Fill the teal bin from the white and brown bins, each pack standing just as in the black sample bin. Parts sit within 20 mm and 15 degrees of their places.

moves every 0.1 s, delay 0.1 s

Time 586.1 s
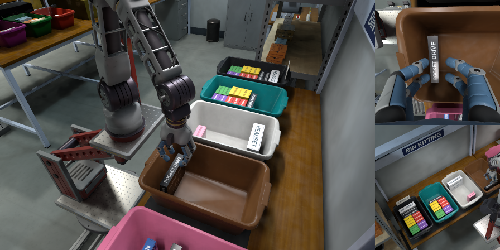C540 R486643376495600504592506462032t518476647i518524646m482524646r482476646e443518428

R493509490
R497505495
R500502499
hold
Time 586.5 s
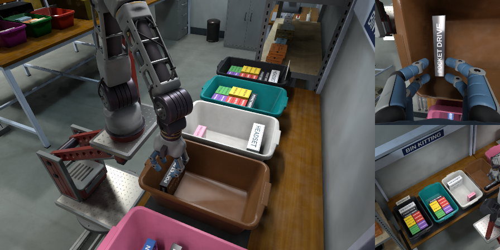C540 R481647371489599505592512462032t518476647i518524646m482524646r482476646e446520423

hold
hold
R500507500t500498500i500502500m500502500r500498500
R500513500
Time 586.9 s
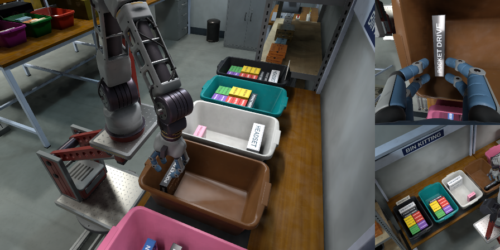C540 R481647371489599505592512462032t518476647i518524646m482524646r482476646e446520423

R500517500
R500517500
R500516500
R500514500
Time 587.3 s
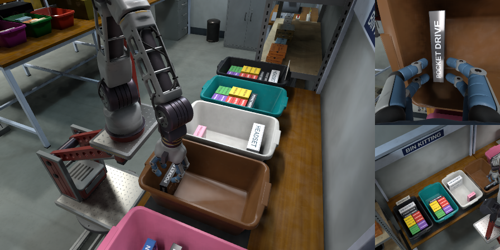C540 R481654371489599505592512462036t518474647i518526646m482526646r482474646e449522419

R500511500
R500509500
R500505500
hold
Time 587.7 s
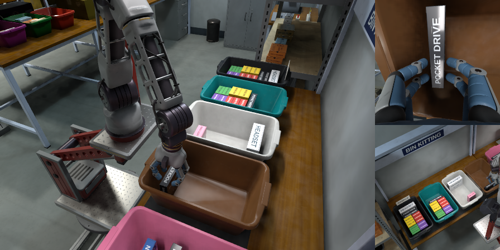C540 R481659371489599505592512462036t518474647i518526646m482526646r482474646e452523416

hold
R500500500t500502500i500499500m500499500r500501500
Rt500505500i500495500m500496500r500504500
Rr500508500
Rt500505500i500495500m500496500r500504500
Rt500505500i500495500m500496500r500504500
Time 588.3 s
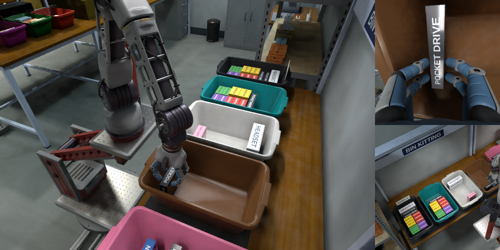C540 R481659371489599505592512462029t518478647i518523646m482523646r482477646e452523415

Rt500502500i500495500m500496500r500499500
Ri500498500m500498500r500501500
Rt500505498i500493498m500494498r500507498
Rt500509496i500489496m500490496r500513496
Rt500511496i500487495m500488495r500514495
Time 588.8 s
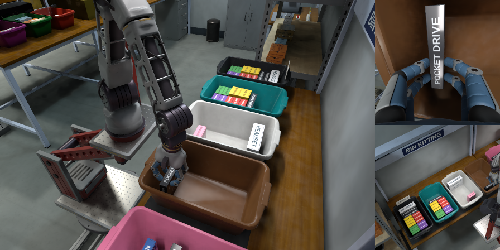C540 R481659371489599505592512462025t518479647i518520647m482521647r482479646e452523415

R500498500m500488496r500512496
R500490500t500509497
R500478500
R500463500
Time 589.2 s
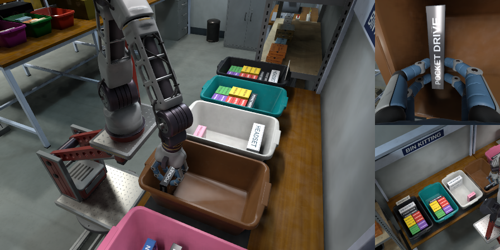C540 R481657371489599505592512462023t518481646i518520647m482520646r482481646e451523416

R500450500
R501441501
R504439503500498499500
R512442511500491497500
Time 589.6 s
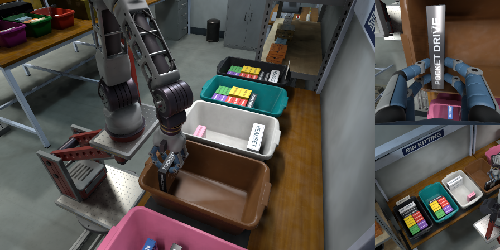C540 R481639371489599504592512462023t518481646i518520647m482520646r482481646e443519427

R521449520500484494500
R532465530500476491500
R538480537499470489500
R543492541498466488500
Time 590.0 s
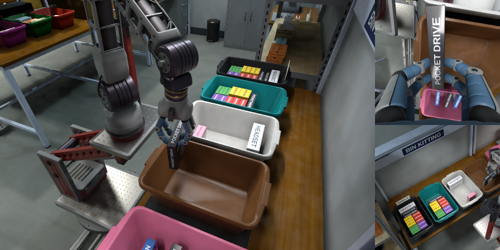C540 R489618378496600502598504482023t518481646i518520647m482520646r482481646e434516440

R544496543496465489500
R545499543495465490500
R545499543494465491500
R546500543494465493500
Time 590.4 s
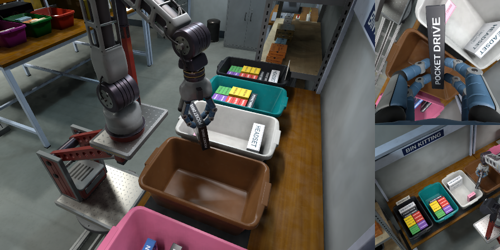C540 R508616395511599498595490530023t518481646i518520647m482520646r482481646e429516445

R546500543494466495500
R546500543493466496500
R546500543493466497500
R547500543493465498500
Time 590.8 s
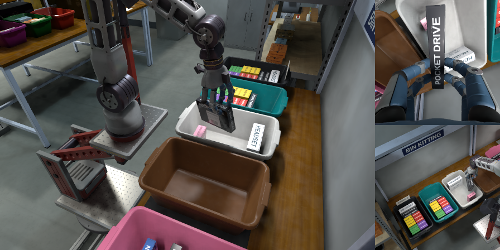C540 R527616412520598496569489572023t518481646i518520647m482520646r482481646e433516444

R547501543493465500500
R547501543493466501500
R546501543494466502500
R546500543494466504500
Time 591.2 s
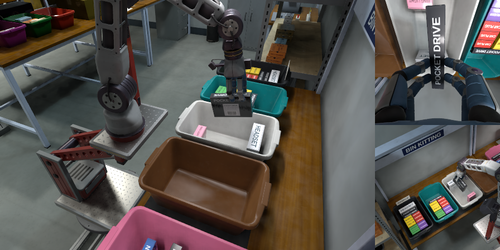C540 R546616430522598496526499596023t518481646i518520647m482520646r482481646e446517444

R547501543495466505500
R547501542496466506500
R546501542497465507500
R546501542498465508500
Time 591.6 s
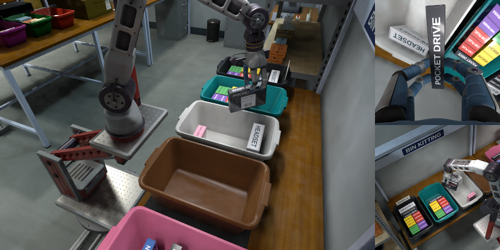C540 R565616447516599497478506597023t518481646i518520647m482520646r482481646e466523447

R547502543499465509500
R547502542501466510500
R546504541502466510500
R542510537503469509500
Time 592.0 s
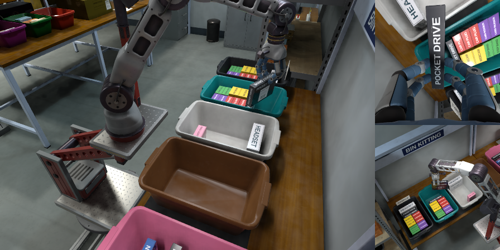C540 R584617465503600501433501575023t518481646i518520647m482520646r482481646e490536453

R536515532504473508500
R524519521503482505500
R513518511502491502500
R505511504501497500500t500508497i500487495
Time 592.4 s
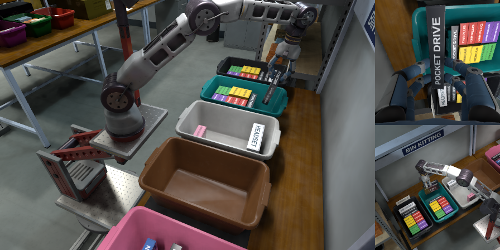C540 R598623478490599504411489545023t518481646i518520647m482520646r482481646e511557460

R502506501
R500501500
R500500500
hold
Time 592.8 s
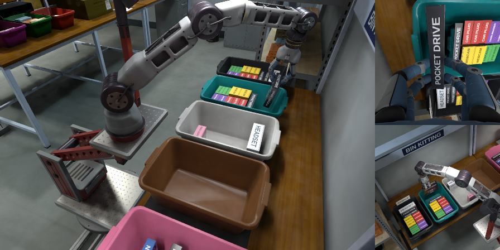C540 R599626479490599505410489542023t518481646i518520646m482520646r482481646e513559460

hold
hold
R497508501
R493518503
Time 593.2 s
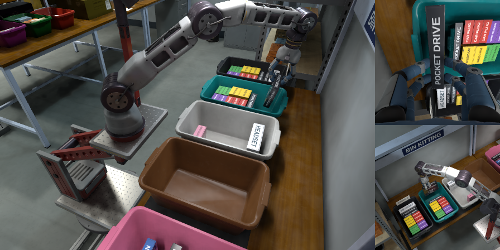C540 R599627479490599505410489542023t518481646i518520646m482520646r482481646e513559460

R490528505499500501500
R488534506
R487538507
R487538506
